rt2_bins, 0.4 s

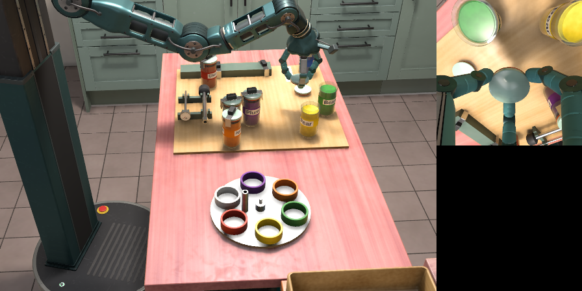R 680 151 129, 0 0 -100, -76 -65 1, 49, tips 0 -33 152, 29 17 151, -29 17 151. Base. Camera 757 -1255 962, -18 77 -61, 98 22 -2

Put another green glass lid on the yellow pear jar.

0 155 62 141 127 127 118 196 128 128 128 128 128 128 128 128 128 128 128 128
